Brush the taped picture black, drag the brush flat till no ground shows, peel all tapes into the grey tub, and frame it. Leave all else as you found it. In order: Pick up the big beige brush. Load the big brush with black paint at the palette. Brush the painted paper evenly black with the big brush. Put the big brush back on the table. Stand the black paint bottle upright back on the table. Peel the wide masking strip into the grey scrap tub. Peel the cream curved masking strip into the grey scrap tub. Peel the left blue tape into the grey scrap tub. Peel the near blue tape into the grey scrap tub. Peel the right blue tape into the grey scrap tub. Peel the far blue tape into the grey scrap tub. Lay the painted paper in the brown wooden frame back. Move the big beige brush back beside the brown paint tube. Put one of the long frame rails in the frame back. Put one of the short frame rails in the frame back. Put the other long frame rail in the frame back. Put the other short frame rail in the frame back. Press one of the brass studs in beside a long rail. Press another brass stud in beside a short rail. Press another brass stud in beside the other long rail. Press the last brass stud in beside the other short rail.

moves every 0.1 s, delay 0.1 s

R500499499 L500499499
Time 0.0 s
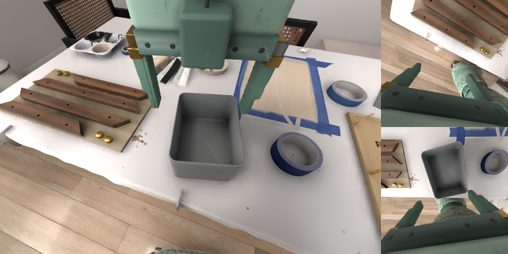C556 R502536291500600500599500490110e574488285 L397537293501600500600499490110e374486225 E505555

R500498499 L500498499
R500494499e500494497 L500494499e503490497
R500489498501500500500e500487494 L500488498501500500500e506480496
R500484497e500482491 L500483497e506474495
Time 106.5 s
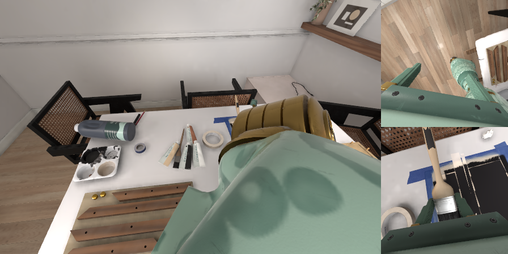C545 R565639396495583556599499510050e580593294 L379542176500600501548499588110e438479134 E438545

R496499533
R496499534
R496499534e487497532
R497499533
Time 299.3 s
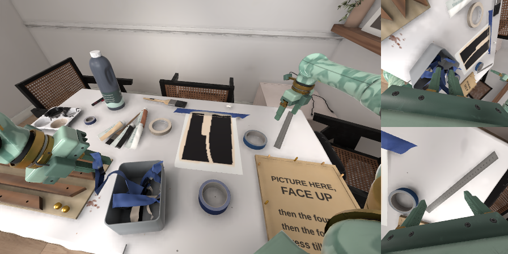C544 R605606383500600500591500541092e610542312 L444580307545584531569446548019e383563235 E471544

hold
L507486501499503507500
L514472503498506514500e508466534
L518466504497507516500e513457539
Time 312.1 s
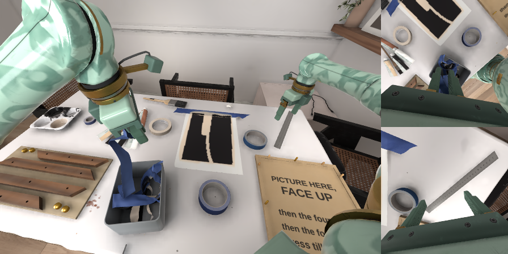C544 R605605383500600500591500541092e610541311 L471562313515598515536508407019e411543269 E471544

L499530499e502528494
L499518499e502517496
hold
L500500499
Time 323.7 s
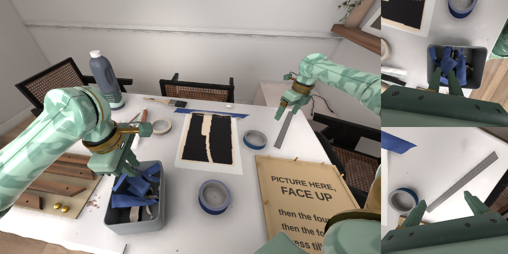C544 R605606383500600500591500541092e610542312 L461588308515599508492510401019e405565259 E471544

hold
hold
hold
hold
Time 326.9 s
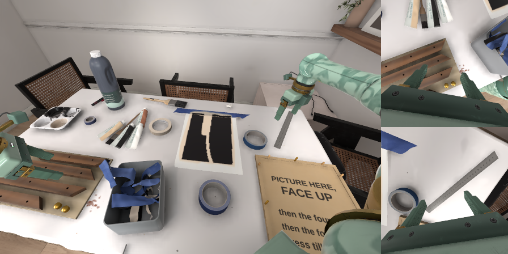C544 R605605383500600500591500541092e610542311 L400591314528591531574500432080e385571231 E471544

L500499500500500500500
hold
L501500500
hold
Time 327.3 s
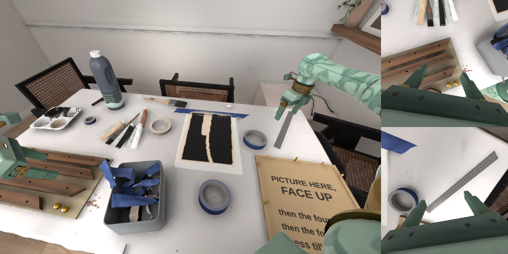C544 R605605383500600500591500541092e610542311 L397592314528591532575500434080e385571230 E471544

hold
hold
hold
L510497498500507503488e503500505
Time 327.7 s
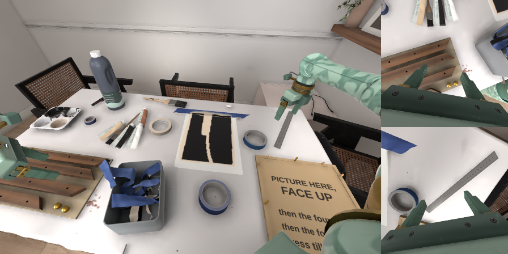C544 R605605383500600500591500541092e610542312 L398592314528591532575500434080e385571230 E471544

L519494496499515505476e503498509
L522493495498517506500
L522494495498517507488
L522493495499518507500
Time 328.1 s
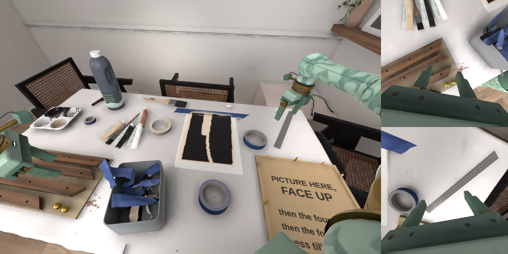C544 R605605383500600500591500541092e610541311 L405590312526593524560504420045e386569234 E471544

L522494495499518506488
L522494496498517506500
L522494496498517506489
L523494495498517506500
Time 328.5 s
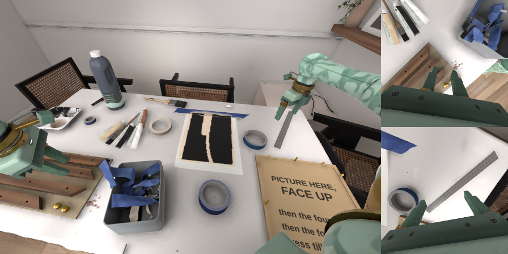C544 R605605383500600500591500541092e610541312 L414588311522596517539507408032e387567238 E471544

L523495495498516507493
L527498497498514507500
L531503499497511507500e513496519
L532508501497506506500e516499520
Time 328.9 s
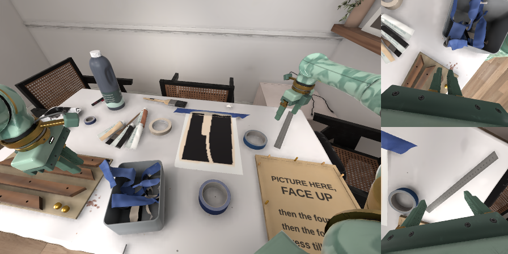C544 R605605383500600500591500541092e610541312 L425586309515598509515507401014e389562244 E471544

L532511502497502505500e517500519
L530511502498500504500e517501516
L529509502499500503500e516502514
L527507501e515504512
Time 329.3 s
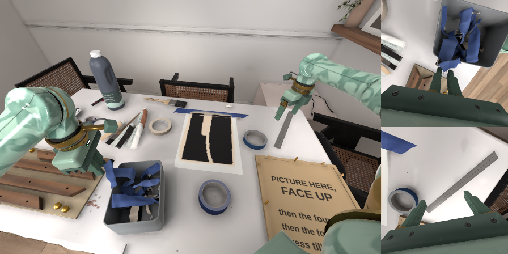C544 R605606383500600500591500541092e610542312 L440592310506600504509503400014e398563254 E471544

L525507501
L521512501
L516517500
L509522499
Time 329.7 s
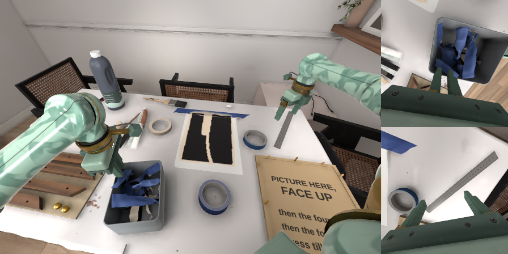C544 R605606383500600500591500541092e610542312 L449596311505600503509503400014e403565257 E471544

L503525498
L501525498e508524491
L500525498e509524490
L500526498
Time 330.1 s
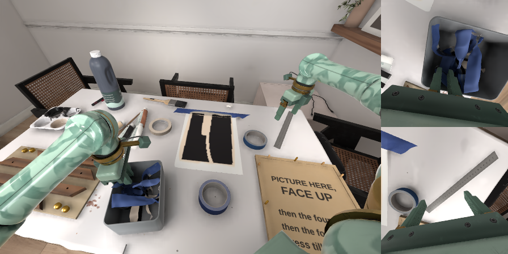C544 R605605383500600500591500541092e610542312 L452606310506600503509503400015e407574254 E471544

L500524498
L501515499
L501504500
L503491501
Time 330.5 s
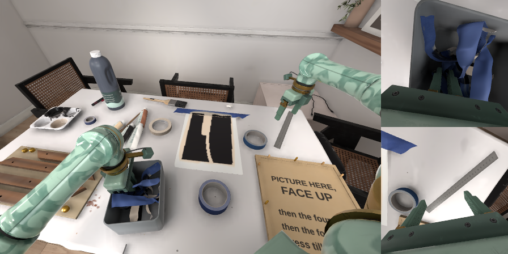C544 R605605383500600500591500541092e610541312 L452616310506600503509503400015e410581251 E471544

L505480502
L504470501501500499500
L503464501501500497500
L501461500501500497500e491476509
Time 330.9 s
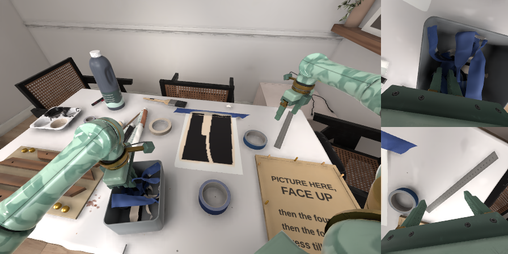C544 R605605383500600500591500541092e610542311 L454608311506600504509504400015e408575254 E471544

L500460500501500497500
L500459500502500497500
L500458500502500497500
L500458500501500497500
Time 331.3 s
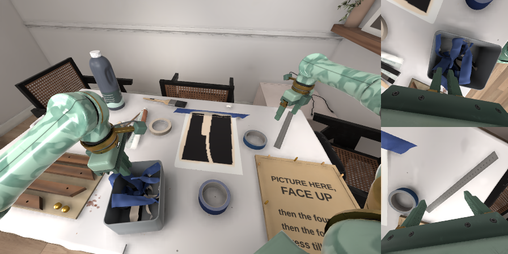C544 R605606383500600500591500541092e610542312 L454590311511599507509506401014e403564258 E471544

L500462500501500497500e494475505
L500477500501500498500
L500492500
hold
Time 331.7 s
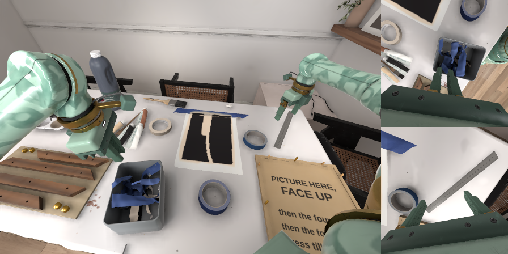C544 R605605383500600500591500541092e610542312 L454575311514599509509507401014e400553260 E471544

hold
hold
hold
hold
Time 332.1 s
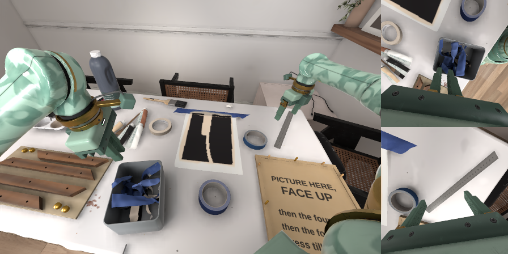C544 R605605383500600500591500541092e610541312 L454575311515599509509507401014e400553260 E471544

L499501500
hold
hold
L500499499
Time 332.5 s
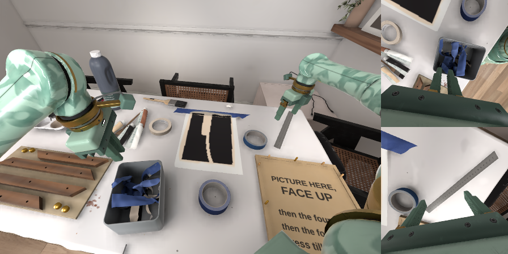C544 R605605383500600500591500541092e610541311 L454575311515599509509507401014e400553260 E471544

hold
L491502500500497498510
L473508501501490496500
L460512501502485494521
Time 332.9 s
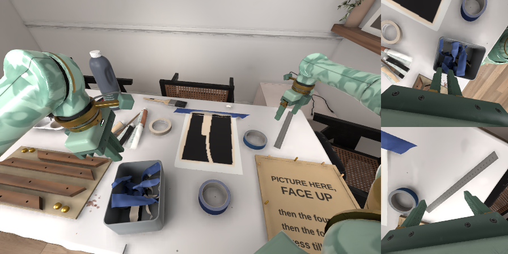C544 R605606383500600500591500541092e610542311 L452576311515598509511507401014e399554259 E471544

L457513501502484494500e482522473
L458512501501484494511e486520474
L459512502501484494500e488517475
L458513502501484495511e490515476
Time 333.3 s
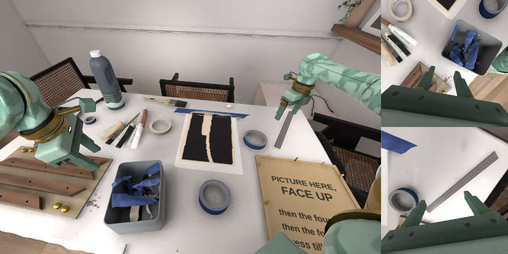C544 R605605383500600500591500541092e610541311 L434581312522596515535507407046e391562247 E471544

L458513501501484494500e491514478
L458512502502484494511e493513479
L458513502502484495500e495512481
L458512501501484495512e496510483
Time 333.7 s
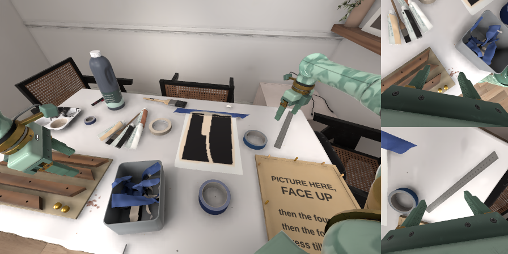C544 R605605383500600500591500541092e610542312 L416587313527594523557504418068e387569237 E471544

L458512502501484494500
L467510502501487496500
L485505500
hold
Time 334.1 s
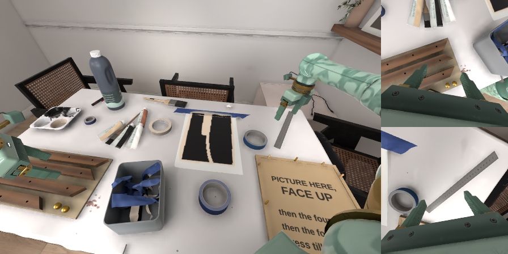C544 R605605383500600500591500541092e610541311 L398592314528591531575500433080e386572231 E471544

hold
hold
hold
hold
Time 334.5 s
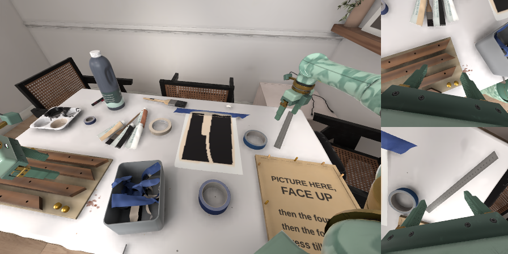C544 R605605383500600500591500541092e610541311 L397592314528591531575500434080e386572231 E471544

L501498500
hold
hold
hold
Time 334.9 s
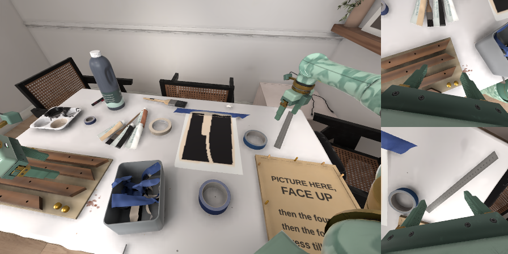C544 R605605383500600500591500541092e610541311 L398592314527591531575500434080e386572231 E471544

B500500505
B502501518
B504502536
R498499500500500500500 B505502550
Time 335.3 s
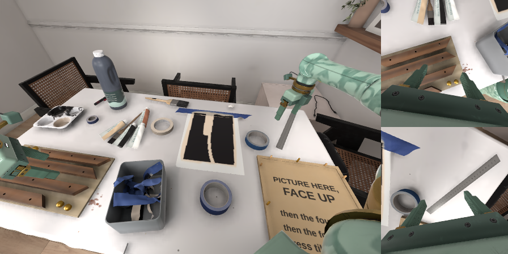C544 R605606383500600500591500541092e607542314 L397592314527591531575500434080e384572229 E471544

B506502556
R501499499 B505502554
B504502544
B503502528
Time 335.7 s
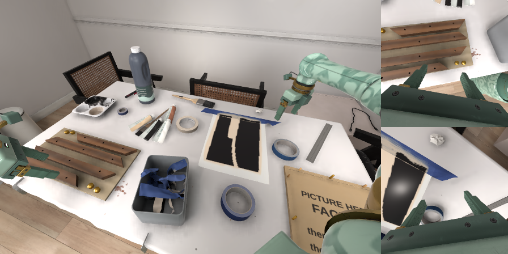C544 R605605383500600500591500541092e610541311 L398592314527591531575500434080e386572231 E471544

L501499499
hold
hold
hold
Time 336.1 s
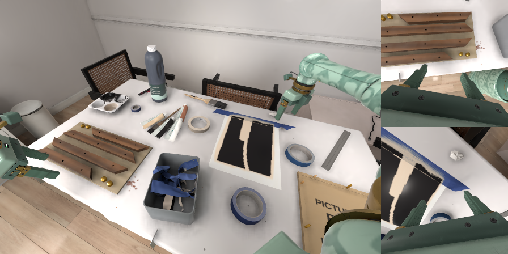C544 R605605383500600500591500541092e610541311 L398592314527591531575500434080e386572231 E471544

hold
R518514502500502500503
R535529504500503500500
R537536504500503499500
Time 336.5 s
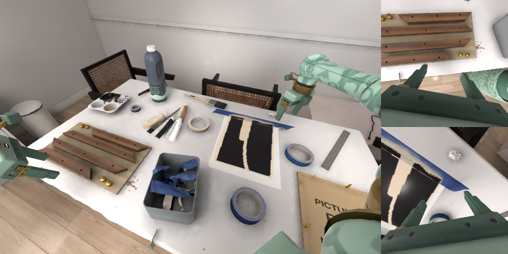C544 R609608384500600500592500540092e609542312 L398592314528591531575500434080e386572231 E471544

R530536503
R517530502501501499500
R506522501
R502512500
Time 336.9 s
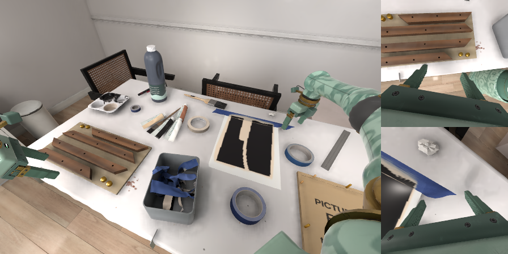C544 R621623385500600499593500537095e602550317 L398592314527591531575500434080e386572231 E471544

hold
R500501499
hold
hold
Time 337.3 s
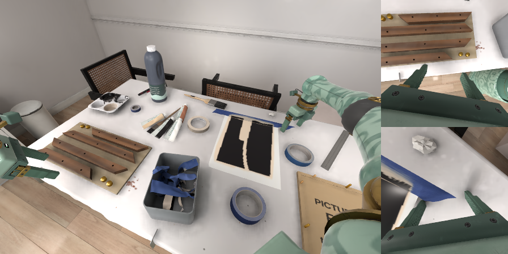C544 R621626385501600500593499537095e601551318 L398592314527591531575500434080e386572231 E471544

R500502500
hold
R500503500
hold
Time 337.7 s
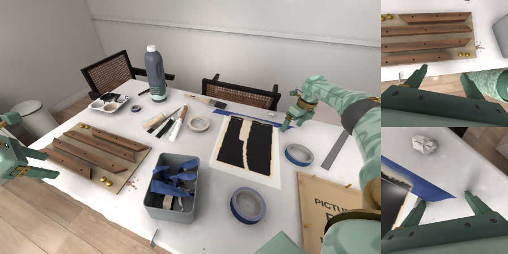C544 R621626385501600500593499537095e600552318 L398592314528591531575500434080e386572231 E471544

hold
R500503500500500500460
R500503500500500500460
R500503500500500500460
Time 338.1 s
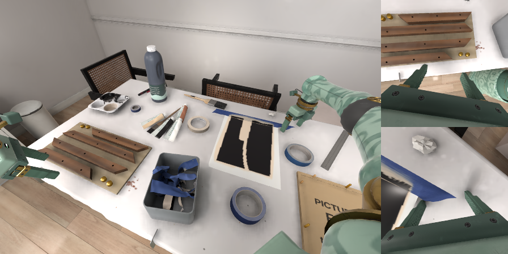C544 R621626385501600500593499537095e600552318 L398592314528591531575500434080e386572231 E471544

R500503500500501500460
R499503500500500500490
R500503500500500500490
R500503500500500500474
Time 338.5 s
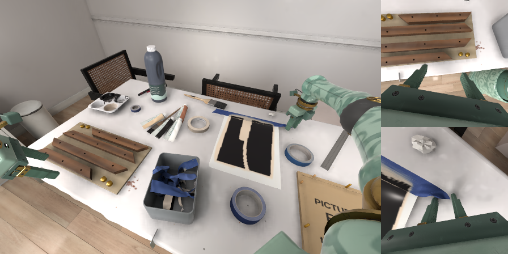C544 R621626385501600499593499537038e600552319 L398592314528591531575500434080e386572231 E471544

hold
hold
hold
hold
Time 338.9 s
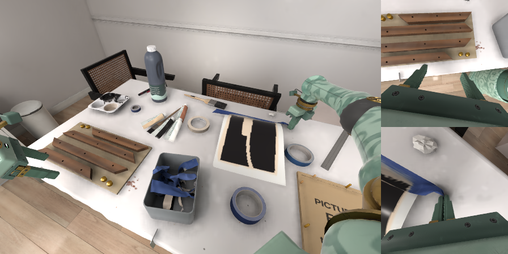C544 R621626385501600499593499537002e600552319 L398592314528591531575500434080e386572231 E471544

hold
hold
hold
hold
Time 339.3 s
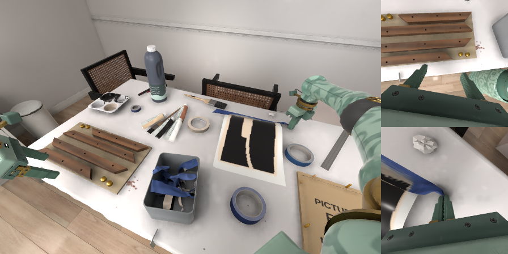C544 R621626385501600499593499538002e600552319 L398592314528591531575500434080e386572231 E471544

hold
hold
hold
R495498502502501501500
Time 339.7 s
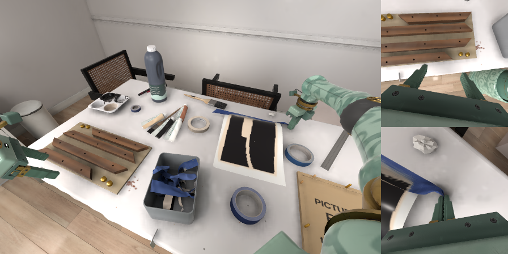C544 R621626385501600499593499538002e600552319 L398592314528591531575500434080e386572231 E471544

R489493504504501502500
R486490505504500502500
R481490506504500502500
R475493508503500502500
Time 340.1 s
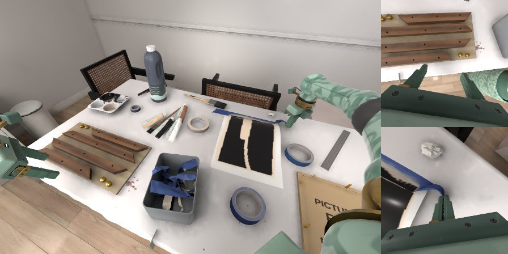C544 R617623386500600503593499537002e604550316 L398592314527591531575500434080e385572231 E471544

R471497509503500502500
R468499511503500502500
R470499510503500502500
R481500506
